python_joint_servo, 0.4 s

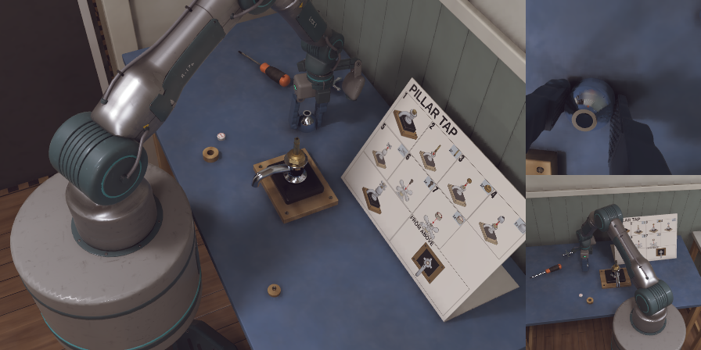R joints -25 59 86 0 35 124, 584 264 834, -1 -1 -100, 99 -15 -1, 50. Torso joints 270. Base. Camera 31 -766 2000, 23 60 -77, 93 -37 -1
arm.servo_j([-0.445, 1.030, 1.510, -0.001, 0.611, 2.170])
arm.gripper.move(0.050)
torso.move(0.270)
base.move(0.000, 0.000, 0.000)

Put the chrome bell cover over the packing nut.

arm.servo_j([-0.443, 1.016, 1.522, 0.008, 0.607, 2.160])
arm.gripper.move(0.040)
